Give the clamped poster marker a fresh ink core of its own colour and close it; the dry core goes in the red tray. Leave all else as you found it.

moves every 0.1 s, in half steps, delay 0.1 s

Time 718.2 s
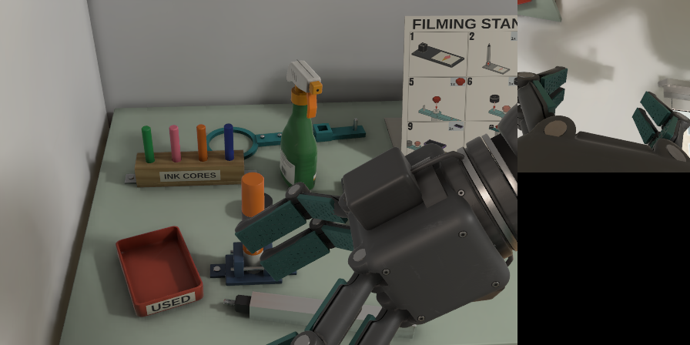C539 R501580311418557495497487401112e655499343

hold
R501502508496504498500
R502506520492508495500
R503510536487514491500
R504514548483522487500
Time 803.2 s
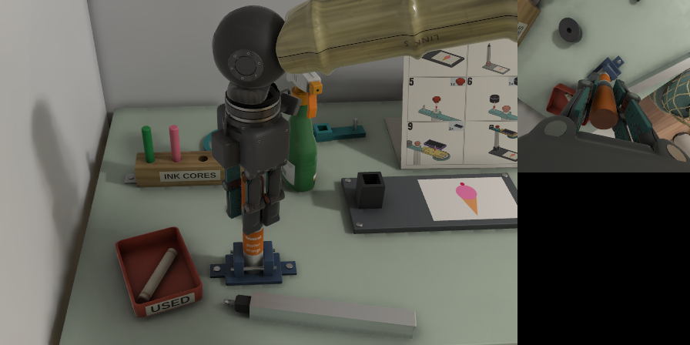C539 R501638401500600500552500415026e613549372

R500500500500534500517
R500500500500520500500
hold
hold
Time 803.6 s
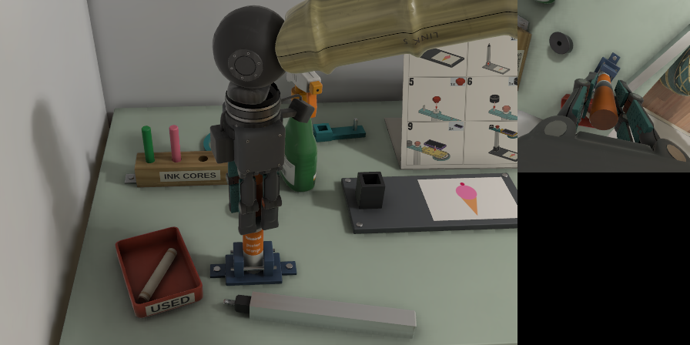C539 R501638401500600500529500404043e612547371

R500496498500500500512
R500486498
R500472500500500500504
R500450500
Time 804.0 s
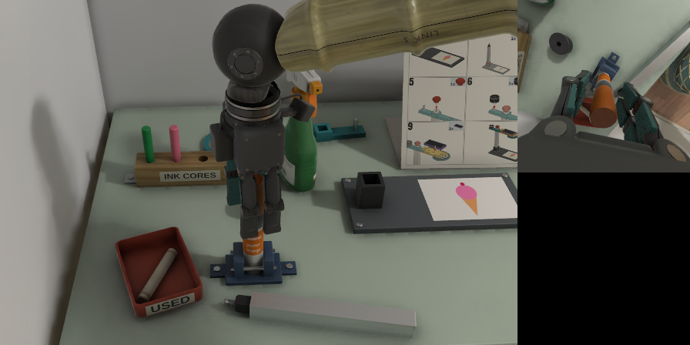C539 R501637401500600500528500404055e612547371

R500434500
R500420500
R502416498502500502507
R507422491509500509500
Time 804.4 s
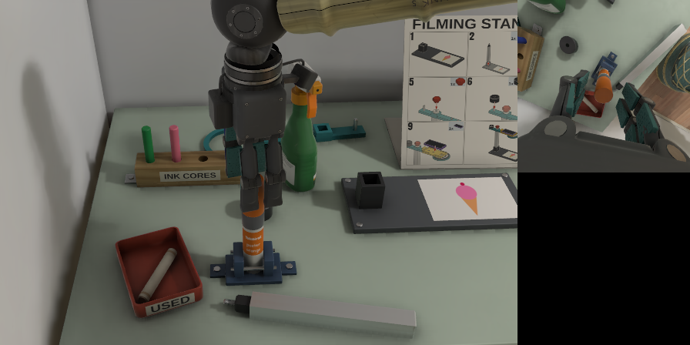C539 R501624401500600500528500404059e614541369

R515432483517500517505
R522446478522500520500
R522458478524500522505
R520464478524500524500
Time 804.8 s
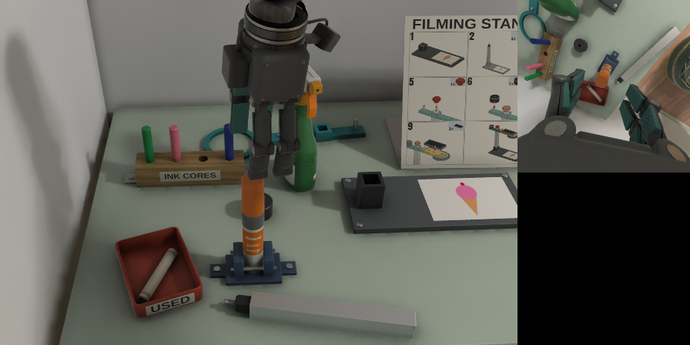C539 R504608397488598513527516405074e629527365

R520466476522500524503
R518470478518500521500
R513480485513500513500e539470483
R505490494507500507500e517482489
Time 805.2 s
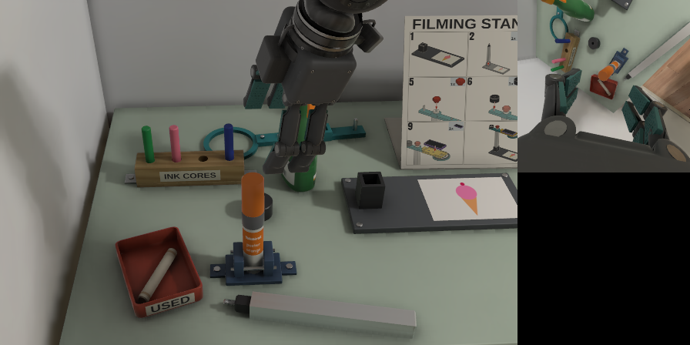C539 R508601393472592528523535409080e641520361

hold
hold
hold
hold
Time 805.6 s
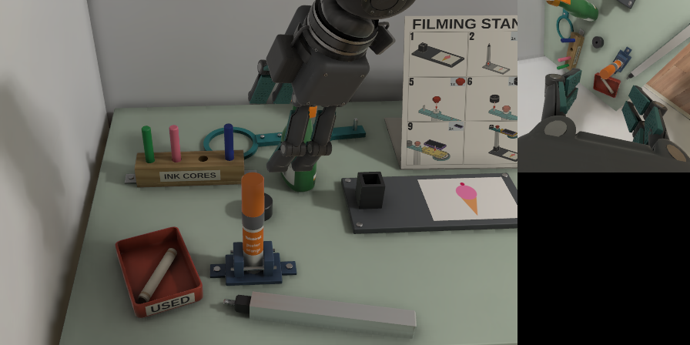C539 R509601393470591530522537410080e642519360

hold
hold
hold
hold
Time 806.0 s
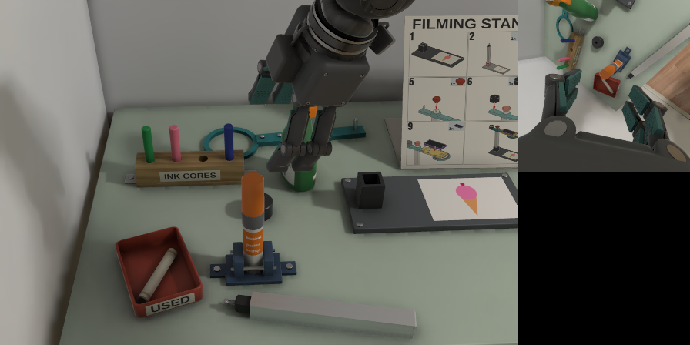C539 R509601393470591530522537410080e642519360

hold
hold
hold
hold
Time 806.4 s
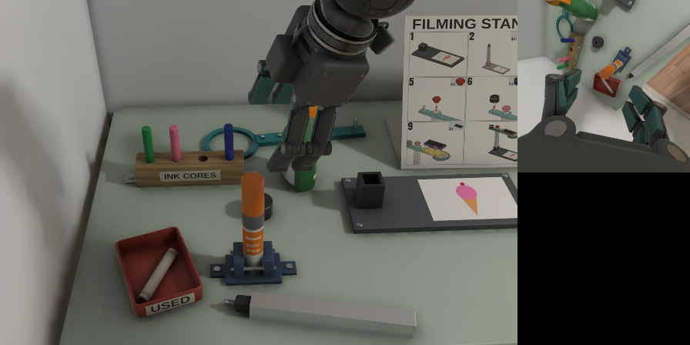C539 R509601393470591530522537410080e642519360

done
